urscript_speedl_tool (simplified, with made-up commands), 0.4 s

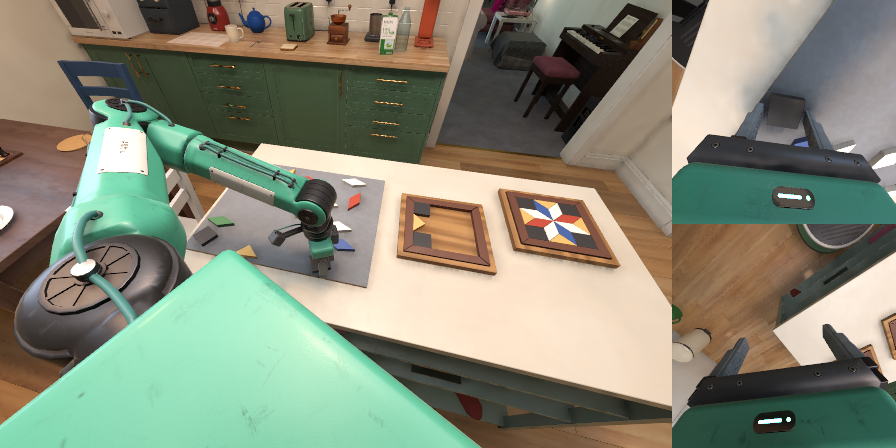R 610 271 -37, 0 100 0, -79 0 61, 110. L -42 552 350, 0 100 0, -25 0 97, 59. Base. Head 38 49. Camera 580, 0 76 65, 100 0 0

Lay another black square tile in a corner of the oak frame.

right: speedl(in_tool([0.000, 0.000, 0.000, 0.00, 0.00, 0.00]), a=5)
right: rq_move(0)
left: speedl(in_tool([0.001, 0.001, -0.001, 0.00, 0.01, 0.00]), a=5)
left: rq_move(166)
set_base([0.000, 0.000, 0.000])
set_head([0.00, 0.00])
